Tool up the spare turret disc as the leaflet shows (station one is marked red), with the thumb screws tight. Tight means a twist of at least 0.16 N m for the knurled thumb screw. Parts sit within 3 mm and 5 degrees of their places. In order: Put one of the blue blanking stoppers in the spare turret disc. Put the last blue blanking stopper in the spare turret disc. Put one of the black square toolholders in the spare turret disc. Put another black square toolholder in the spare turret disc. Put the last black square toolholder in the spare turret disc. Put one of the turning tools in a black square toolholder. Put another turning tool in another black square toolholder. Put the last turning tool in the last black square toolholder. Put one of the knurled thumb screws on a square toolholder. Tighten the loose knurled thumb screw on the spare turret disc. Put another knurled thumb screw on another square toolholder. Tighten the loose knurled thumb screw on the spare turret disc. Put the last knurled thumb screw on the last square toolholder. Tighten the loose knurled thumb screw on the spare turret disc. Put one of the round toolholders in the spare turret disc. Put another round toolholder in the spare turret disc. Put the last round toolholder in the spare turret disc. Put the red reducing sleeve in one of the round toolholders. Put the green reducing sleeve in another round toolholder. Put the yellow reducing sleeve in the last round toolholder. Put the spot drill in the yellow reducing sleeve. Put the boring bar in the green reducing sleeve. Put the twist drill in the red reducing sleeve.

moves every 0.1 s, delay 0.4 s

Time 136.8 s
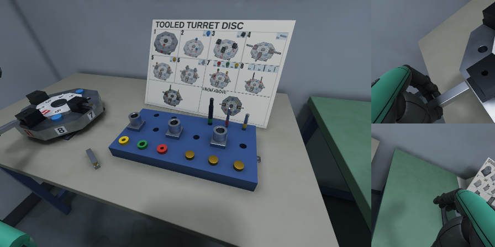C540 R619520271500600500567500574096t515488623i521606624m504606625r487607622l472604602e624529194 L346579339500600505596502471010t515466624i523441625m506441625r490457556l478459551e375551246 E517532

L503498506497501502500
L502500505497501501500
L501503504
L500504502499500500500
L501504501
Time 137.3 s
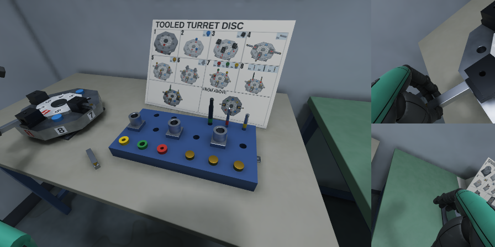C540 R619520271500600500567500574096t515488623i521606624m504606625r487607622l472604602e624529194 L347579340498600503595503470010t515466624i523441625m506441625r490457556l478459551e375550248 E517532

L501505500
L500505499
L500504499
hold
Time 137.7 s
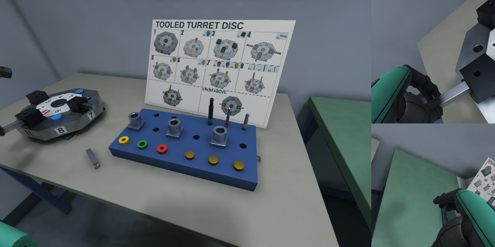C540 R619520271500600500567500574096t515488623i521606624m504606625r487607622l472604602e624529194 L347580341497600501595503470010t515466624i523441625m506441625r490457556l478459551e375549249 E517532

L500500500
hold
hold
hold
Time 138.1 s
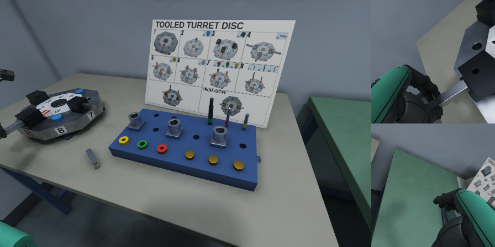C540 R619520271500600500567500574096t515488623i521606624m504606625r487607622l472604602e624529194 L347582341497600501595503470011t515466624i523441625m506441625r490457556l478459551e375549249 E517532

L500498501498500500500
L500496501496500501500
L501497503
L502499504
L502500506
L502500506
L502500505
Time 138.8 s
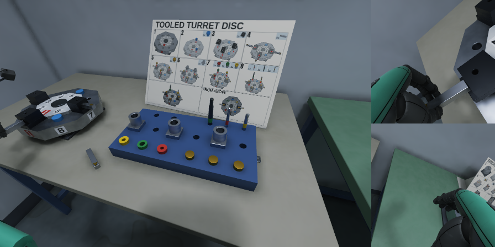C540 R619520271500600500567500574096t515488623i521606624m504606625r487607622l472604602e624529194 L347581341497600498595502470011t515466624i523441625m506441625r490457556l478459551e375548251 E517532

L502500505
L502500506
L502500506t503477491m499512494
L501500505501500500500
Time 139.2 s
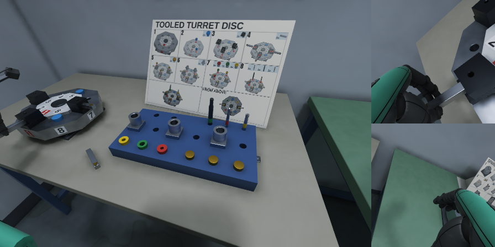C540 R619520271500600500567500574096t515488623i521606624m504606625r487607622l472604602e624529194 L348582343497600497595502470011t515466624i523441625m506441625r490457556l478459551e375547253 E517532

L501500505
L502500506
L502499506
L502500506500500499500
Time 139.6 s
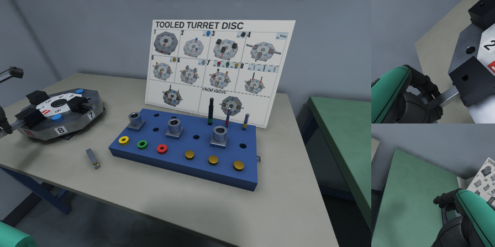C540 R619520271500600500567500574096t515488623i521606624m504606625r487607622l472604602e624529194 L349582346497600498595502470011t515466624i523441625m506441625r490457556l478459551e375545254 E517532

L502500506
L502500506501500500500
L502499505
L502499505
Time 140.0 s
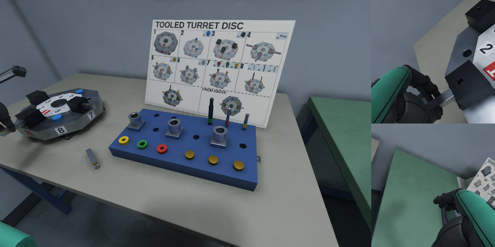C540 R619520271500600500567500574096t515488623i521606624m504606625r487607622l472604602e624529194 L349582348497600499595503470011t515466624i523441625m506441625r490457556l478459551e376544256 E517532

L502500506
L502500506
L502500506
L501500505501500499500
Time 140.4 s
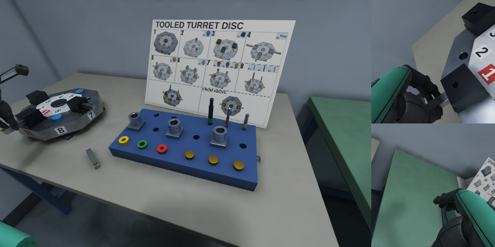C540 R619520271500600500567500574096t515488623i521606624m504606625r487607622l472604602e624529194 L350582350497600500595502470011t515466624i523441625m506441625r490457556l478459551e376543258 E517532

L502500505
L500500500500500500500
hold
L500500500
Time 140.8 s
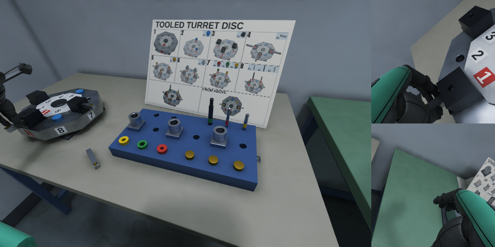C540 R619520271500600500567500574096t515488623i521606624m504606625r487607622l472604602e624529194 L351582353497600499595502470010t515466624i523441625m505441625r490457556l478459551e376542260 E517532

hold
hold
hold
Lt503480493i499511496m500510496
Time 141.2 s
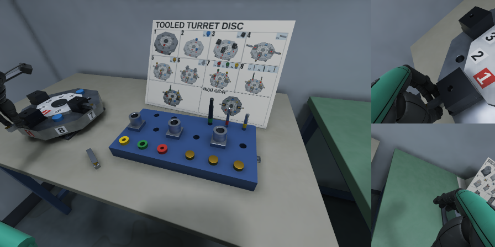C540 R619520271500600500567500574096t515488623i521606624m504606625r487607622l472604602e624529194 L351582353498600500595502470010t515467624i523441625m505441625r490457556l478459551e376542260 E517532

Lt501492498i500505499m500504499
Lt500501500i500499500m500499500
Lt500501500
L501500500500501500500t500501500i499498500m500498500
Lt500502500i499498500m500498500
Lt500504500i500495500m500496500
Li500494500m500495500r500501502l500501504
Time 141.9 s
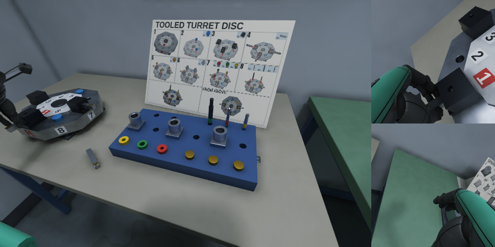C540 R619520271500600500567500574096t515488623i521606624m504606625r487607622l472604602e624529194 L351582353498600500595502470014t514469624i524440626m506440625r490457556l478459551e376542260 E517532

Li501496500r500502506l500501503
Lr500501504l501502506
L499499500r501503504l501501504
L499489500t501500500m501500500r501502504l501501504
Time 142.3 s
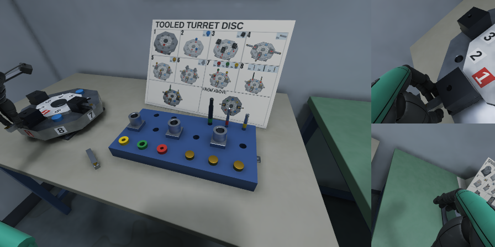C540 R619520271500600500567500574096t515488623i521606624m504606625r487607622l472604602e624529194 L351582353497600500595502469022t514472624i523435626m506436625r490457556l478459552e376542260 E517532

L500476500
L501469500r500500502l500500502
L501470500r499499501l500500501
L500479500r499499501
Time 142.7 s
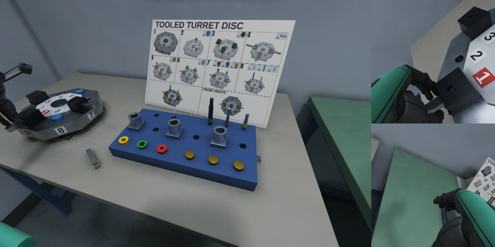C540 R619520271500600500567500574096t515488623i521606624m504606625r487607622l472604602e624529194 L351581352498600500595502470024t514473624i524433626m506433625r490461563l479461558e376542260 E517532

Lr500499501
hold
Lr500500501
hold
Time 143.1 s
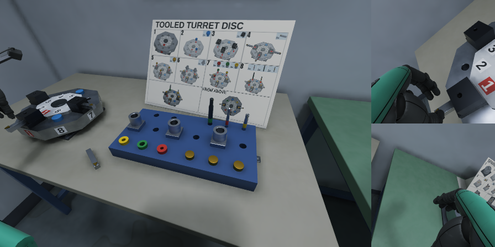C540 R618520271500600500567500574096t515488623i521606624m504606625r487607622l472604602e624529194 L351570353498600500595502469024t515473624i524433626m507433625r490460565l478461560e376540261 E517532

B500498500
B500490501
B500477501
B501463502
B501452502
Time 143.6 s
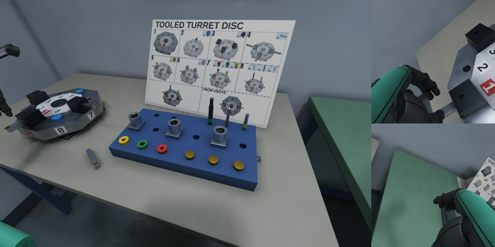C540 R619520271500600500567500574096t515488623i521606624m504606625r487607622l472604602e624529194 L351569353498600500595502470024t515473624i524433626m507433625r490460566l479461560e377540261 E517532

B501446502
B500445502
L499500499 B500448502
B500455502
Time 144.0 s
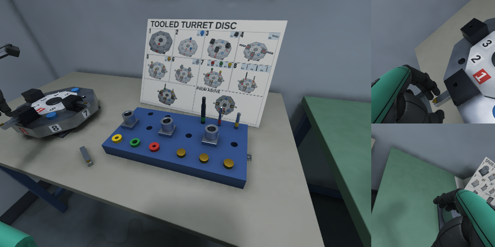C540 R619520271500600500567500574096t515488623i521606624m504606625r487607622l472604602e625529194 L351570353498600500595502470024t515473624i524433626m507433625r490460566l479461560e377540261 E517532

B501466501
B501479501
hold
hold
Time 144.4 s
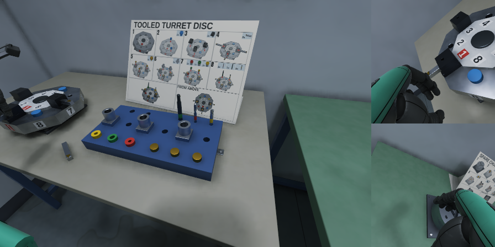C540 R618521271500600500567500574096t515488623i521606624m504606625r487607622l472604602e624529195 L351569353497600500595503469024t515473624i524433626m507433625r490460566l479461560e376541262 E517532

hold
hold
hold
hold
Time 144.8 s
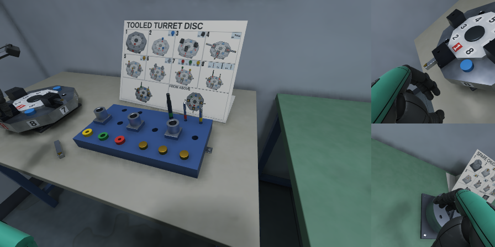C540 R619521271500600500567500574096t515488623i521606624m504606625r487607622l472604602e624529194 L351569353497600500595503469024t515473624i524433626m507433625r490460566l479461560e376540261 E517532

hold
hold
L505504498500495500500t500502500i500498500m500498500
L513508495500488500500t500504500i500496500m500496500
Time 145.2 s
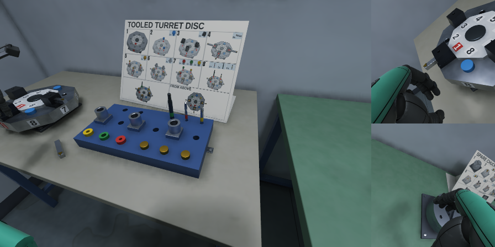C540 R618521271500600500567500574096t515488623i521606624m504606625r487607622l472604602e624529194 L351569353497600500595502470024t515473624i524433626m507433625r490460566l479461560e376540261 E517532

L522513493500481500500
L528516492500477499500
L531519490500473499500
L532521489500471499500
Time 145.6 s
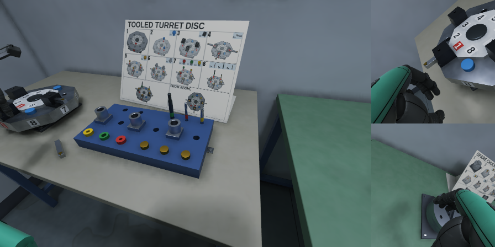C540 R619520271500600500567500574096t515488623i521606624m504606625r487607622l472604602e624529194 L353571352498600500597502477028t515474624i524432626m507432625r490460566l479461560e377540262 E517532

L533522489500470499500
L533521489500471499500
L527517491500476499500
L521513493500481499500
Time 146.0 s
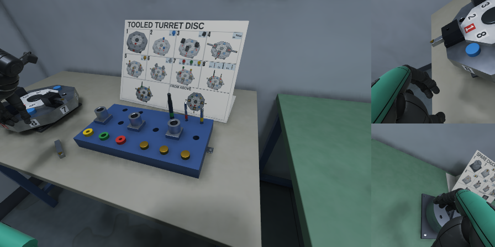C540 R619520271500600500567500574096t515488623i521606624m504606625r487607622l472604602e624529194 L365578348498600500599502512032t515477624i524430626m507430625r490460566l479461560e378538267 E517532

Re500501500 L517510494500484499500e506490511
L516511494500484499500e505489511
L516514494500483499500
L515521494499485499500
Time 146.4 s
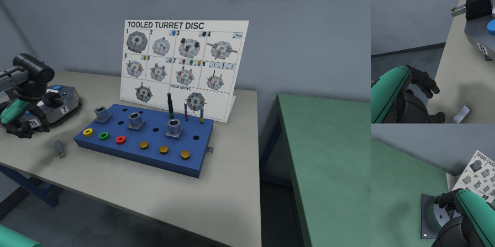C540 R618520271500600500567500574096t515488623i521606624m504606625r487607622l472604602e624529194 L376586344499600500589501545032t515477624i524430626m507430625r490460566l479461560e381536273 E517532

L511524497500492499500
L506522499
L502513499
hold
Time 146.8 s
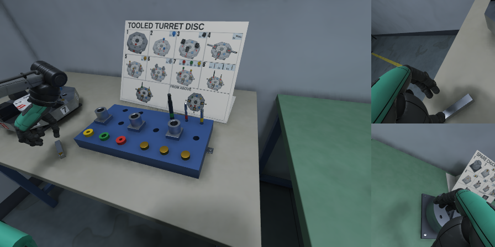C540 R619521271500600500567500574096t515488623i521606624m504606625r487607622l472604602e624530195 L383592342500600500577500563032t515477624i524430626m507430625r490460566l479461560e383533278 E517532

L500499500500500500500
hold
L500500500
L500502499
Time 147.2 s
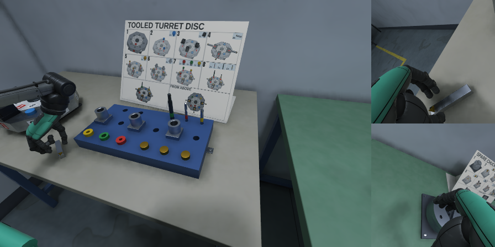C540 R619521271500600500567500574096t515488623i521606624m504606625r487607622l472604602e624530195 L384598342500600500576500565032t515477624i524430626m507430625r490460566l479461560e384533278 E517532

L500504499
L499505499
L499506499
L500506498
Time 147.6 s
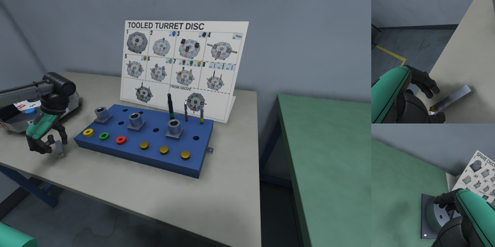C540 R619521271500600500567500574096t515488623i521606624m504606625r487607622l472604602e624530195 L384598342500600500576500565032t515477624i524430626m507430625r490460566l479461560e384533279 E517532

L500506498
L500505499
L500505500
L500506500
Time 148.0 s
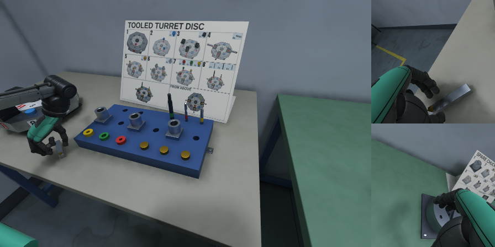C540 R619521271500600500567500574096t515488623i521606624m504606625r487607622l472604602e624530195 L384601341500600500576500565032t515477624i524430626m507430625r490460566l479461560e384534279 E517532

L500506500
L500506500
L500506500
L500506499
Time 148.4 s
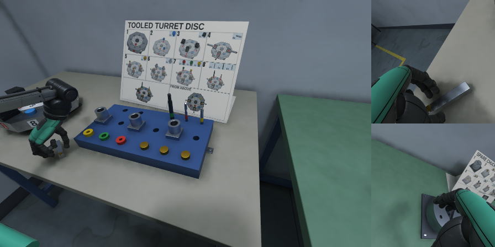C540 R619521271500600500567500574096t515488623i521606624m504606625r487607622l472604602e624530195 L384603341500600500576500565032t515477624i524430626m507430625r490460566l479461560e384534279 E517532

L500506499
L500500500
hold
hold
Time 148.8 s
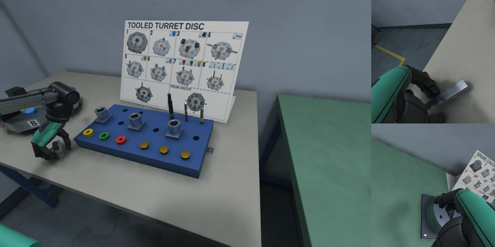C540 R619521271500600500567500574096t515488623i521606624m504606625r487607622l472604602e624530195 L384605341500600500576500565032t515477624i524429626m507430625r490460566l479461560e384534279 E517532

hold
hold
hold
L500500499t500495500i500505500m500505500
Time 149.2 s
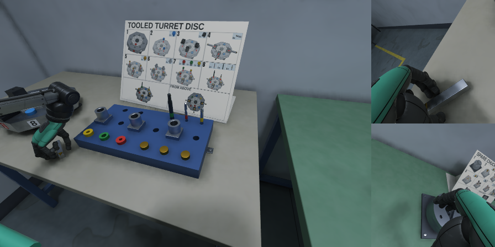C540 R619521271500600500567500574096t515488623i521606624m504606625r487607622l472604602e624530195 L384605341500600500576500565032t515477624i524429626m507429625r490460566l479461560e384534279 E517532

Li500506500
Lt500495500i500506500m500505500
Lt500496500i500506500m500505500
Lt500496500i500506500m500505500
Lt500496500i500506500m500505500
Lt500496500i500507500m500505500
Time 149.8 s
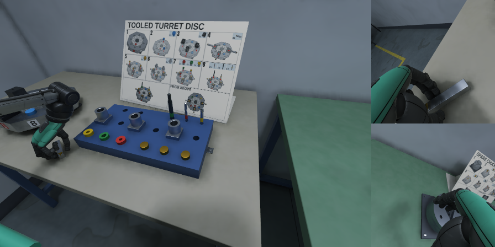C540 R619521271500600500567500574096t515488623i521606624m504606625r487607622l472604602e624530195 L384605341500600500576500565023t515472624i524435626m507434625r490460566l479461560e384534279 E517532

Lt500496500i500501499m500505500
Lt500498499i499504499m500502499
Lt501488496i498508497m499505497r500499498l500500499
Lt502479492i498513496m499509495r500500497l501500497
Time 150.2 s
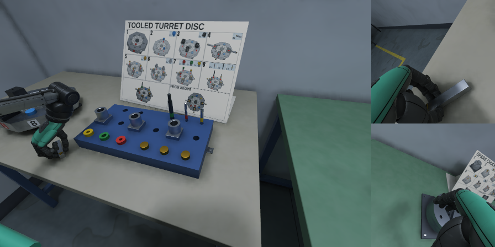C540 R619521271500600500567500574096t515488623i521606624m504606625r487607622l472604602e624530195 L384605341500600500576500565014t515469625i524440626m507440626r490460566l479461560e384535279 E517532

Lt502474490i497514494m499511494
L500496500r500500497l501499497
L500486500i497514495m499511495r500500497l501499497
L500475500
L500468500r500500497l500500498
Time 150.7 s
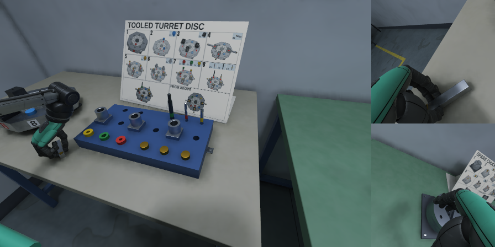C540 R619521271500600500567500574096t515488623i521606624m504606625r487607622l472604602e624530195 L384605341500600500576500565011t515467624i524442626m506441625r490460563l479461557e384534279 E517532

L500467500
Re500501500 L500471500r500499497l500500498e500487499
Re500501501 L500476500e502481500
L499482501500499500500e502483500
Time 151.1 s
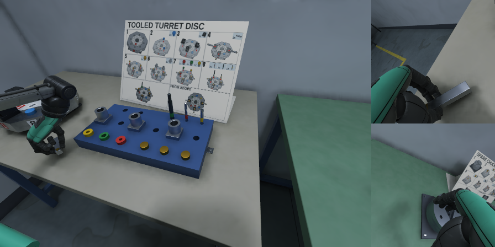C540 R619521271500600500567500574096t515488623i521606624m504606625r487607622l472604602e624530195 L384597341500600500576500565011t515467624i523442626m506442625r490460560l479460554e383534277 E517532

L499491500r500499499l500499499
hold
hold
Lt504475490r499499499l500499499
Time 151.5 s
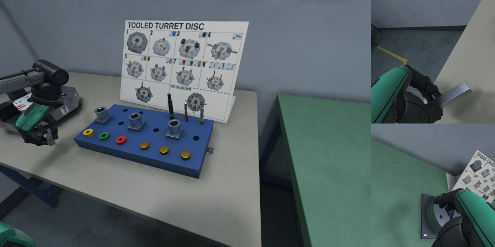C540 R619521271500600500567500574096t515488623i521606624m504606625r487607622l472604602e624530195 L384588341500600500576500565011t514467624i523442626m506442625r490459558l479460552e383529277 E517532

hold
L500499501500503500500
L498499503500509500500
L495499506500516500500
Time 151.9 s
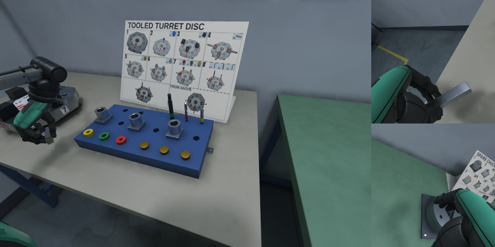C540 R619521271500600500567500574096t515488623i521606624m504606625r487607622l472604602e624530195 L384587341501600500575500566011t515467624i523442626m506442625r490458557l478459552e384529277 E517532

L492498508500523500500e492515490
L492495509500529500500
L492491508500532501500
L494484508501532501500e491518481
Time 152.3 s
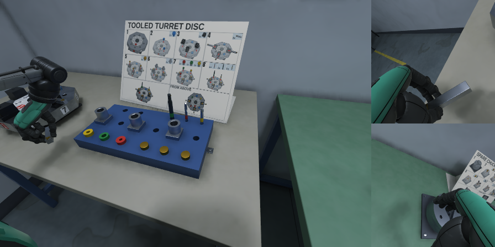C540 R619521271500600500567500574096t515488623i521606624m504606625r487607622l472604602e624530195 L383587342501600499583500557010t515467624i523442626m506442625r490458556l478458551e383530276 E517532

Re499499497 L496479505501532500500e491514478
L497474504501533500500e491512478
L496473502500533501500e493512479
L496471504500532501500
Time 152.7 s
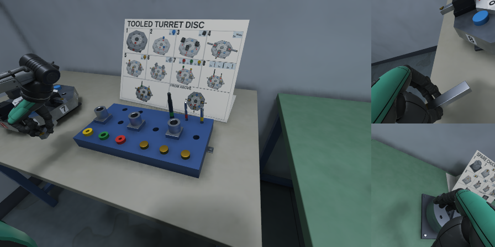C540 R619520271500600500567500574096t515488623i521606624m504606625r487607622l472604602e624530195 L380584345500600499598500518010t515467624i523442626m506442625r490458556l478458551e379537269 E517532

L497473504500530500500
L497477502500527500500
L498482501500521500500
L499488501501513500500
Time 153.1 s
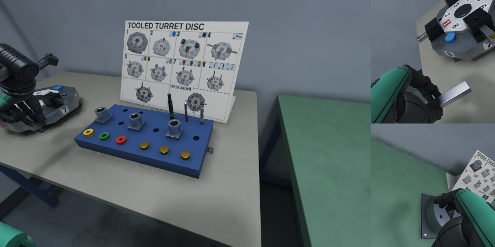C540 R619521271500600500567500574096t515488623i521606624m504606625r487607622l472604602e624530195 L378573347500600499596500473010t515467624i523442626m506441625r490458556l478458551e377542261 E517532

L500494501501506500500t503476491i498515494r500499499
hold
hold
hold
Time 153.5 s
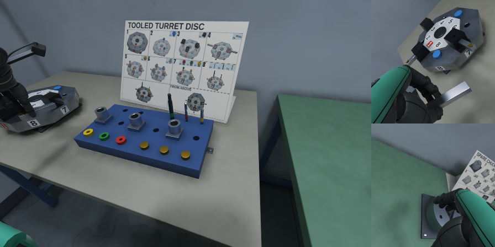C540 R619521271500600500567500574096t515488623i521606624m504606625r487607622l472604602e625530195 L377566348499600499584500445010t515467624i523442626m506441625r490458556l478458551e376545257 E517532

B500502500
B500511500
B500524500
B501537499
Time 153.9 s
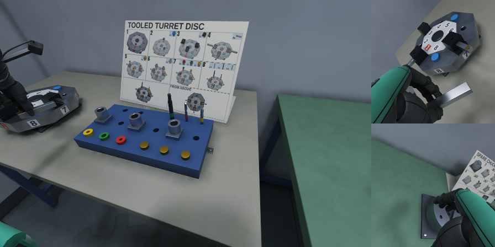C540 R619521271500600500567500574096t515488623i521606624m504606625r487607622l472604602e625530195 L377566348499600500583501444010t515467624i525442626m506441625r490457556l478458551e376545257 E517532

B501545499
B501551500
B501553500
B501551499
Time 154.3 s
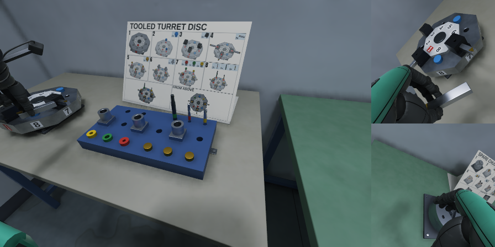C540 R619521271499600500567500574096t515488623i521606624m504606625r487607622l472604602e623530195 L377565349499600500583501444010t515467624i525443626m506441625r490457556l478458551e374545257 E517532

B501544499
B500533500
B500521500
B501511500
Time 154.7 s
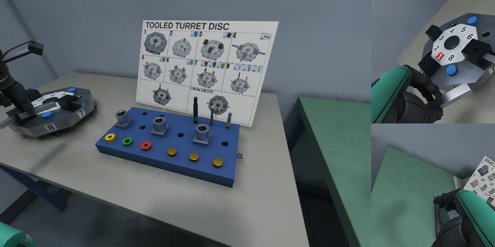C540 R619521271500600500567500574096t515488623i521606624m504606625r487607622l472604602e625530195 L377566348499600500583500444010t515467624i525443626m506441625r490457556l478458551e376545257 E517532

B503512500
B507522500
B511536500
B515548500
